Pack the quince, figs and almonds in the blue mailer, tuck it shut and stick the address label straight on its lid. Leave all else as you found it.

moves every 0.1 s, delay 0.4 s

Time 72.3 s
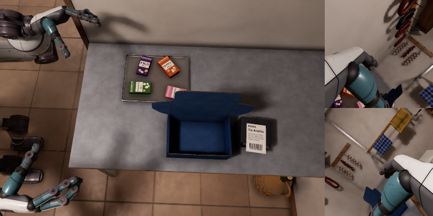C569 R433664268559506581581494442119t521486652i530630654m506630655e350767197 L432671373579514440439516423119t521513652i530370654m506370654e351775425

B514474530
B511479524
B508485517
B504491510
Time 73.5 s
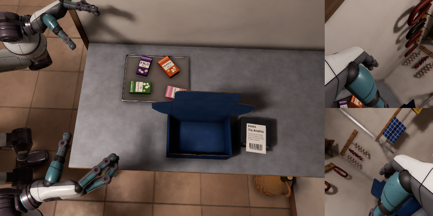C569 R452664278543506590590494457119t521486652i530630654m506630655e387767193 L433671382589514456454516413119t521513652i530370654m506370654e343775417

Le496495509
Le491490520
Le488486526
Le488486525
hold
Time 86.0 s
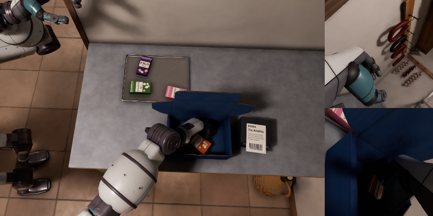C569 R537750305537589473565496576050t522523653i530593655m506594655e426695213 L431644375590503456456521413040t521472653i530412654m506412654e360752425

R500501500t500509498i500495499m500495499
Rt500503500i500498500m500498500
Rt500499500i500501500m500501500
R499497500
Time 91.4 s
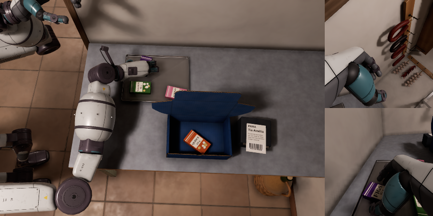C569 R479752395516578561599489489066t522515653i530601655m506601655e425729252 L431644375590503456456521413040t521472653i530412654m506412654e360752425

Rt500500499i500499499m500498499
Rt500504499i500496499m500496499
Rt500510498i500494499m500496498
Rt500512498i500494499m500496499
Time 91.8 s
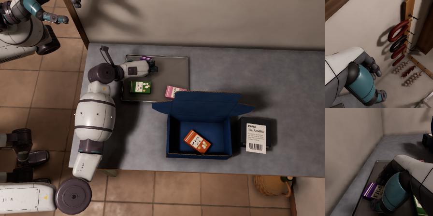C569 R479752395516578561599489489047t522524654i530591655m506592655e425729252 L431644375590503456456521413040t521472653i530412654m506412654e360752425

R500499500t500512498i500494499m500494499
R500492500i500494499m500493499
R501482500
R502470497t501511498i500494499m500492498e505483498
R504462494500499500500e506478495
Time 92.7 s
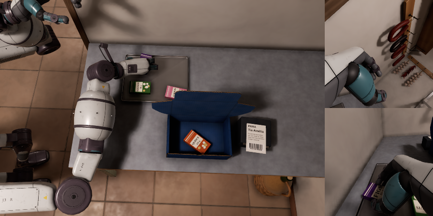C569 R479745395516578561599489489043t522526653i530586654m506591655e427725251 L431644375590503456456521413040t521472653i530412654m506412654e360752425

R503490496
hold
hold
hold
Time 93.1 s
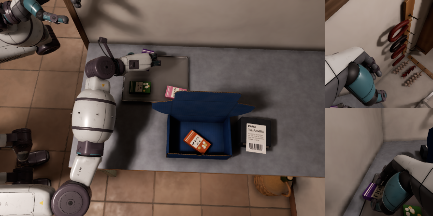C569 R482730390515578561599489491043t522526653i530586654m505591655e429717247 L431644375590503456456521413040t521472653i530412654m506412654e360752425

R496501489
R492502477
R488502463e497504463
R485503456e495503454
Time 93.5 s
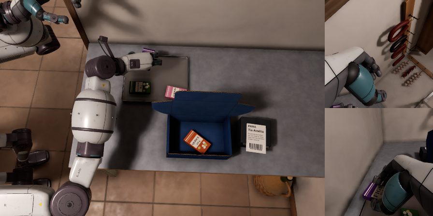C569 R483727389514578561599489491043t522526653i530586654m505591655e429715247 L431644375590503456456521413040t521472653i530412654m506412654e360752425

R483504452e492504451
R481505451500499501500t499511498i500494499m501493498e489504451
R481505451e486504449
R483505450e484502449
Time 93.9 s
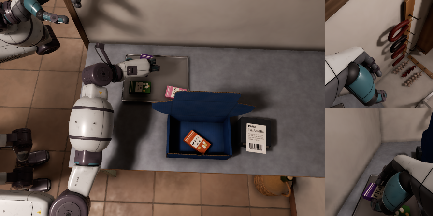C569 R480728380515578561599489490043t522526653i530586654m505591655e428717238 L431644375590503456456521413040t521472653i530412654m506412654e360752425

R486504449e481501447
R491503448499499501500e479498448
R499501448499498500500e477494449
R506499449e476492451
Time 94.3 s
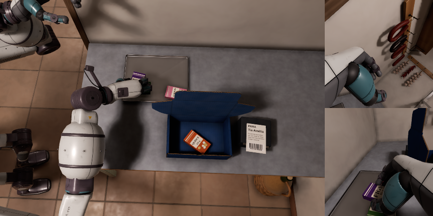C569 R473730359515577562599489491042t522526653i530586654m506591655e424719216 L431644375590503456456521413040t521472653i530412654m506412654e360752425

R517495452500498501500e478489458
R527493457500498501500e482487467
R537491464500498500500e488488478
R543491471500498500500e494489488
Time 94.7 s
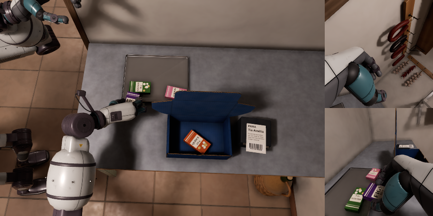C569 R469731337514578562599489492042t521526653i530586654m506591655e415718194 L431644375590503456456521413040t521472653i530412654m506412654e360752425

R547491478500498500500e500491497
R549491482500498500500e505492505
R551494487e509494511
R552495490500499500500e512495516
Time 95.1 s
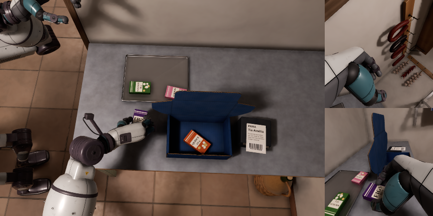C569 R480729318512578562599489495042t521526653i530586654m506591655e408714179 L431644375590503456456521413040t521472653i530412654m506412654e360752425

R552499494500499500500e514497520
R552502495500499499500e515498523
R552504497500499499500e516499527 L500500500
R551506497500499499500e516500529
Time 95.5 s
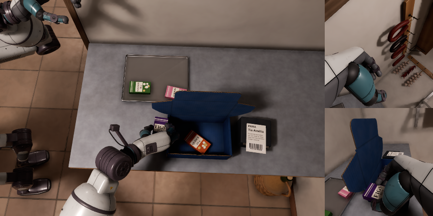C569 R501725310509578562599490498042t521526653i530586654m506591655e409710180 L431644375590503456457521413040t521472653i530412654m506412654e360752425

R540517498500499499500e512506525
R526530499t501511499e506512517
R513539500e501516508
R503541500e498518503
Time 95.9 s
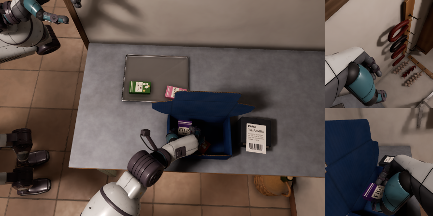C569 R524725308507578562599490501042t521526653i530586654m506591655e416708190 L431644375590503456457521413040t521472653i530412654m506412654e360752425

R499534500e497515500
R499523500
R499512501
hold
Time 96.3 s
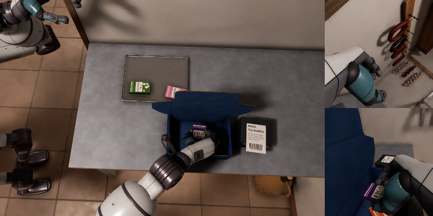C569 R537736307507578563599489502043t522525653i530586654m506591655e419712198 L431644375590503456457521413040t521472653i530412654m506412654e360752425

R500501500
hold
Rt501509499i500495499m500495499
R500502500t500503500i500498500m500498500
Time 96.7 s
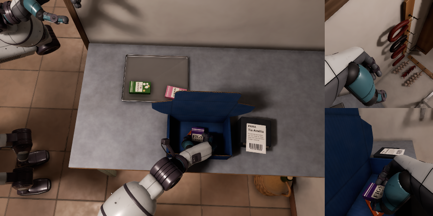C569 R537746307508578563599489502043t522525653i530586654m506591655e418717198 L431644375590503456456521413040t521472653i530412654m506412654e360752425

Rt500499500i500501500m500501500
hold
R500499501t500499500i500502500m500501500
R500489501i500502500m500501500
R501476500t500497500i500504500m500503500
R500461500t500494499i500509500m500507499
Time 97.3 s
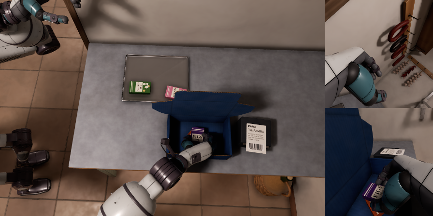C569 R536746307508578563599489502044t522524654i530586654m506591655e418717198 L431644375590503456456521413040t521472653i530412654m506412654e360752425

R496455500499499500500t500491500i500512501m500509500e504477498
R482459502496497497500t500491500i500512500m500509500
R467470504492494494500m500505500
R457483503489492492500t500497500
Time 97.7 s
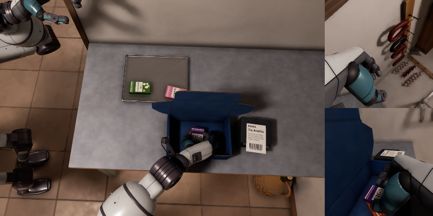C569 R537742308508578563599489502048t522523654i530589654m506593655e418716198 L431644375590503456456521413040t521472653i530412654m506412654e360752425

R453490501487491491500e488489475
R450498500487490491500e487489475
R449502501487490492500
R448506502487490492500
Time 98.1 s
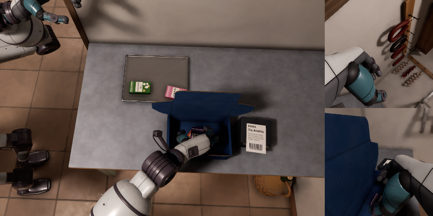C569 R529725308509581558599485507069t522513653i530602655m506603655e418708194 L431644375590503456456521413040t521472653i530412654m506412654e360752425

R447509505486490492500
R447511508486490492500e491495486
R449512511487490492500
R454512514487490491500
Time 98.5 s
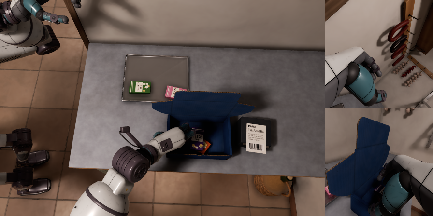C569 R508724307515589543594473523071t522512653i530603654m506604654e412704183 L431644375590503456456521413040t521472653i530412654m506412654e360752425

R459513517487490491500
R468513520487490492500
R476513522486491492500e512496516
R487511525486491492500e516494522
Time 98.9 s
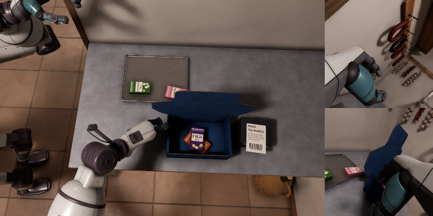C569 R486728309522593528585467541071t522512653i530603654m506604654e408703177 L431644375590503456456521413040t521472653i530412654m506412654e360752425

R497510527487491491500e517496525
R509509529487490491500e519495531
R519507530487491491500e519495533
R529506531487491491500e519494536
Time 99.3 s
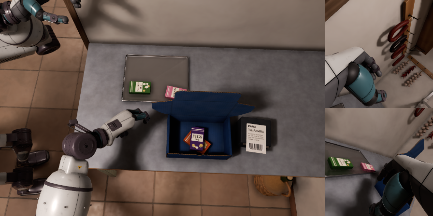C569 R472733317533594513573466559071t522512653i530603654m506604654e411703181 L431644375590503456456521413040t521472653i530412654m506412654e360752425

R536505532488491491500e519490540
R539504533488491492500
R541504533489491492500
R541505532489491491500e513493541
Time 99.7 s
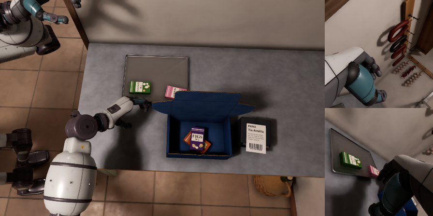C569 R475737328545589500559470575071t522512653i530603654m506604654e418701194 L431644375590503456457521413040t521472653i530412654m506412654e360752425

R541506532489492491500e512490543
R539505532489492491500
R535508530489492491500
R528506524491493493500
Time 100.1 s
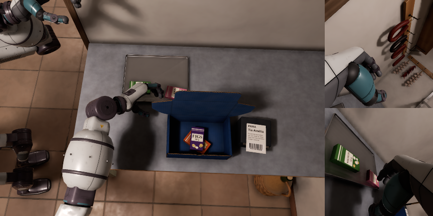C569 R492739342556582491545479587071t522512653i530603654m506604654e426697212 L431644375590503456457521412040t521472653i530412654m506412654e360752425

R520504516495495495500
R511502508498497497500
hold
hold
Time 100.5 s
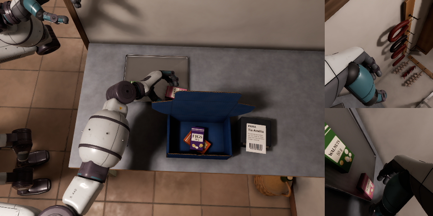C569 R509741356568572484532490594071t522512653i530603654m506604654e430694231 L431644375590503456457521412040t521472653i530412654m506412654e360752425

hold
R500511500e500504501
R501522501e500510503
R501523501e500512503
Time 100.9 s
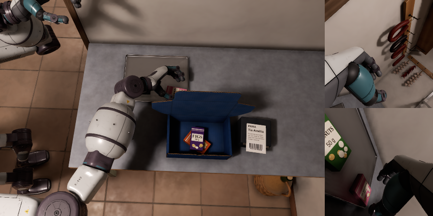C569 R515742360572567484527494596071t522512653i530603654m506604654e431694237 L431644375590503456457521413040t521472653i530412654m506412654e360752425

R500518501
R500510502
R501504504
R501501506
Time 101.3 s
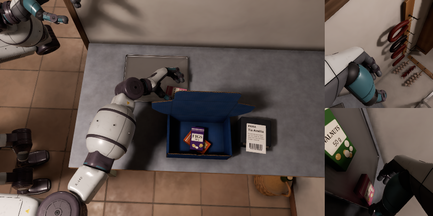C569 R515746361572568484527493596071t522512653i530603654m506604654e431696237 L431644375590503456456521413040t521472653i530412654m506412654e360752425

R501503506
R501504506
R502504506t501502500
hold
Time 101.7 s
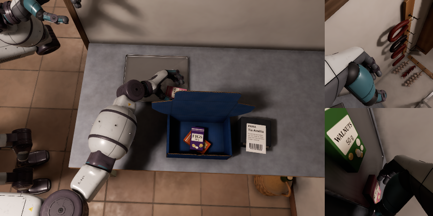C569 R516751361572567484527493596071t522512653i530603654m506604654e431699239 L431644375590503456456521413040t521472653i530412654m506412654e360752425

Rt503505500
R500503501
Rt504506500
Rt504506500
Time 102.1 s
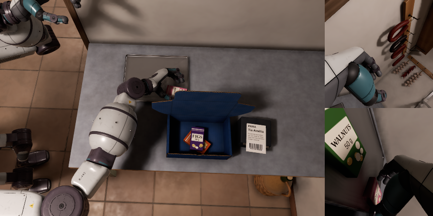C569 R516752364572567484527494596074t519509653i530603654m506604654e431699242 L431644375590503456456521413040t521472653i530412654m506412654e360752425

Rt504503500i500498500m500498500
R500502503t503501500i500494500m500495500
R500502504i500491500m500491500
R500502505t502501500i500489500m500490500
Rt503503501i499500500m500498500
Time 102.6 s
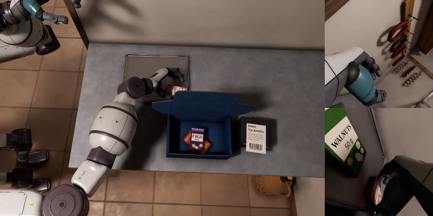C569 R516752364572567484527494596073t519510653i530603654m506604654e431700242 L431644375590503456456521413040t521472653i530412654m506412654e360752425

R500502502t503508501i500501500m500503500
Rt503512501i499500500m500503500
Rt504517499i500494499m500499499
hold
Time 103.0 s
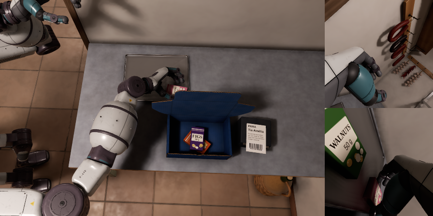C569 R516752365572567484527494596066t519508653i530594654m506595655e431700243 L431644375590503456456521413040t521472653i530412654m506412654e360752425

hold
hold
R500498501t503506500
R500494501t503511500i500492500m500494500
